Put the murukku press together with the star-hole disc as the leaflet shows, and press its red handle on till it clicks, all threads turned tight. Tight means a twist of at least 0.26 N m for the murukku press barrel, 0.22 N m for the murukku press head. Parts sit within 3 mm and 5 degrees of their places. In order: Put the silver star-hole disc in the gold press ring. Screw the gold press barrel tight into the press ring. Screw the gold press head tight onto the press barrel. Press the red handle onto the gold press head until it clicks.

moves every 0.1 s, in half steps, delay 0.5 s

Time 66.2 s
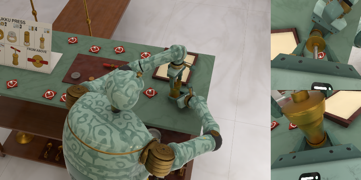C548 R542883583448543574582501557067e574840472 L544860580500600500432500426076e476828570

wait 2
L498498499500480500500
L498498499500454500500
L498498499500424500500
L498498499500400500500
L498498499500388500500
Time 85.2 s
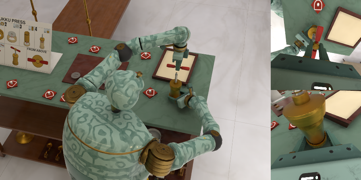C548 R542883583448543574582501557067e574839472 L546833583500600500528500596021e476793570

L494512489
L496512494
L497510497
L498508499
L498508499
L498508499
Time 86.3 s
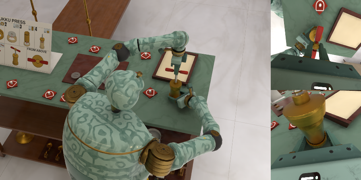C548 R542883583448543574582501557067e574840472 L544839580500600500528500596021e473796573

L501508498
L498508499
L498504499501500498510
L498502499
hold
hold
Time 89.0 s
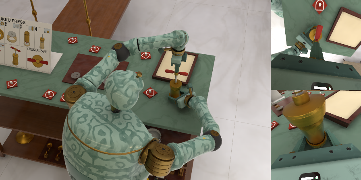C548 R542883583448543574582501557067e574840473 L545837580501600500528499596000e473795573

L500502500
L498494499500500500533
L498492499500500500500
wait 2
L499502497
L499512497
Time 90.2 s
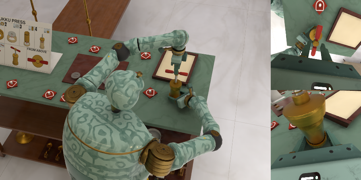C548 R542883583448543574582501557067e574840472 L544837580500600500528500596033e473795573

hold
L499498497500500500467
hold
hold
hold
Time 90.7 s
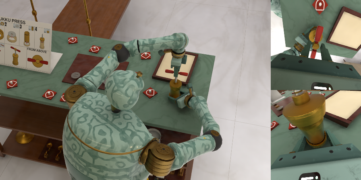C548 R542883583448543574582501557067e574839472 L544841580500600500528500596033e472797574

hold
L500496500
L500494500
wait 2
R501498498501500498519 L498496499500500500534
R502498496 L498498499
L499498497
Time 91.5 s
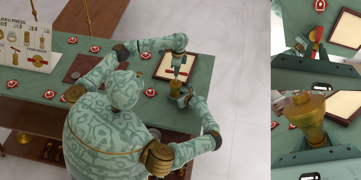C548 R542883583448543574582501557067e574839472 L545841580500600500528500596021e473797574

R502498496 L499498497
R504492491 L498490499
R509484484 L498482499
R515474474 L499468497
R523466466 L499458497
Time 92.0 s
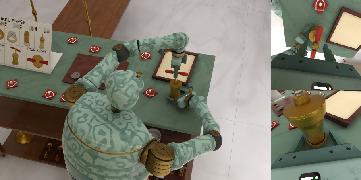C548 R542883583448543574582500557086e574839472 L544841580500600500528500596055e473797574

R525462461 L500450500
R525460461 L500450500
R525462461 L499450497
R523462464 L499454497
R519470471 L498464499
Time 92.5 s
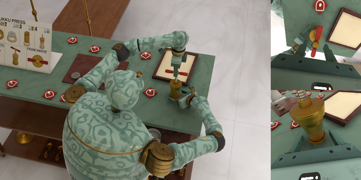C548 R544880580448543574582500557086e577837469 L544837580500600500528500596055e473795573

R512480481 L500476500
R504492491 L500488500
R499496497
L498498499
hold
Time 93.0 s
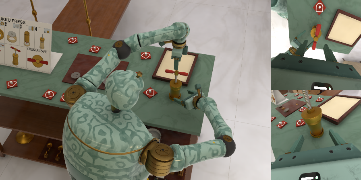C548 R552869569449543574582500557086e586829457 L544824580500600500528500596055e475787569

hold
hold
hold
hold
hold
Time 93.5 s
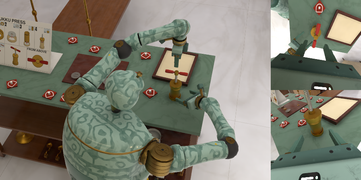C548 R553867568448543574582500557086e586829456 L544821580500600500528500596055e476786568

hold
hold
hold
hold
hold
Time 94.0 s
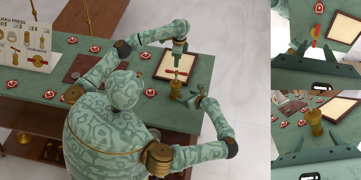C548 R553867568448543574582500557086e586829456 L545821580500600500528500596055e476786568

done
